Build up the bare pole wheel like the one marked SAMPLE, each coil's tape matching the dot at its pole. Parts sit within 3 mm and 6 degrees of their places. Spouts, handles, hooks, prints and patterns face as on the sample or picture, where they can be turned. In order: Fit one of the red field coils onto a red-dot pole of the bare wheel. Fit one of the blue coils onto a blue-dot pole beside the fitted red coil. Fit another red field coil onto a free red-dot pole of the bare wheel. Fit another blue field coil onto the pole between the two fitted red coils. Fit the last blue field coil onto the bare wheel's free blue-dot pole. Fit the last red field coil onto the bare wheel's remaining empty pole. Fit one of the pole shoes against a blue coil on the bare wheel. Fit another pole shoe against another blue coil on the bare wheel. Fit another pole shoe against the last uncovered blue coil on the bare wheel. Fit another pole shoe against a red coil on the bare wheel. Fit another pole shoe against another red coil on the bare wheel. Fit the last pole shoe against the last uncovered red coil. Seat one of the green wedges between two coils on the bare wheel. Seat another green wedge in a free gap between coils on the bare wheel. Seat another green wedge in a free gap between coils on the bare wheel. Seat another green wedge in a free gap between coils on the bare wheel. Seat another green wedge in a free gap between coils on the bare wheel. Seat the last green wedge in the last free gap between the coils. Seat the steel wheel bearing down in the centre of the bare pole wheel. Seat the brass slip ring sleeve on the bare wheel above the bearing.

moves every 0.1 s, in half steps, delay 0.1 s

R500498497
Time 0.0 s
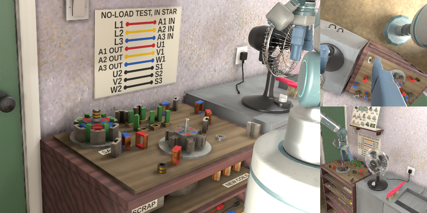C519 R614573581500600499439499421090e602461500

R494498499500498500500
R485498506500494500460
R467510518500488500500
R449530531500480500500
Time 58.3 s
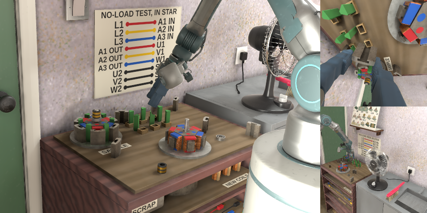C519 R501620580457590493516500401047e560488532

R545502410500458500500
R545502407500458500500
R546504409499458498500
R546508409499458498500
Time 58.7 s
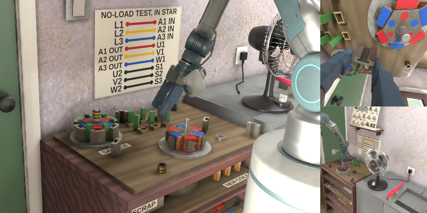C519 R510621563460590481544501410047e562484529

R543512414499460498500
R535520432500468500500
R524522454500478500500
R513516476500488500500
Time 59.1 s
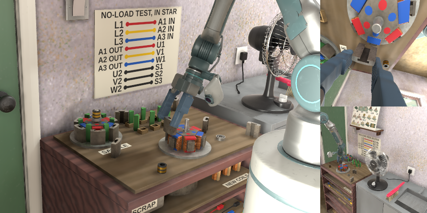C519 R518624548466590472565501424047e563482526

R505504489
hold
hold
hold
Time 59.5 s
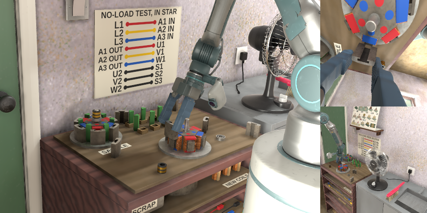C519 R519626546467590470568500426047e562483527

R503500500
R506504501500500497500
R506510501
R503518500
R502536499
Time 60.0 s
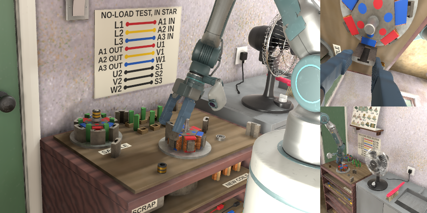C519 R519627546468590470567499426047e562484528

R500552497
R500546497
R500528497
R500510497
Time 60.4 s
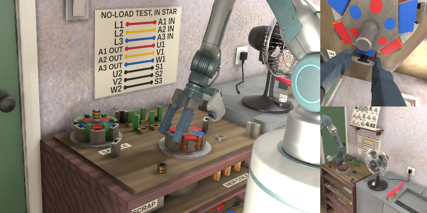C519 R520636547469590470567499426047e559490533

hold
hold
R500498497500500500510
R500498497500500500507
